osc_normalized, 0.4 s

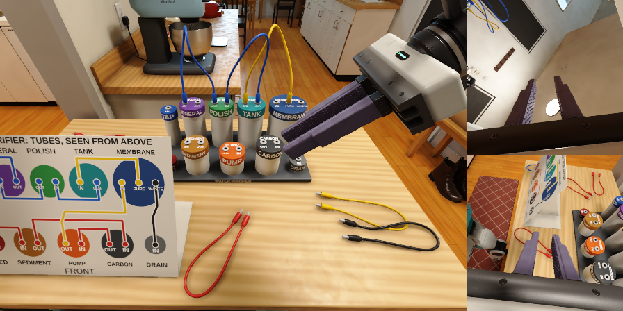R 400 -87 306, 5 72 -70, 100 -7 0, 25. L 443 541 511, 61 -75 27, 58 65 50, 35. Base. Head 0 43. Camera 153 0 509, 73 0 -68, 0 -100 0

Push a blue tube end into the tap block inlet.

[0.000, 0.000, 0.000, 0.000, 0.000, 0.000, 0.62, -0.033, 0.217, -0.344, -0.155, 0.483, 0.262, 0.46, 0.000, 0.000, 0.000, 0.000, 0.000]
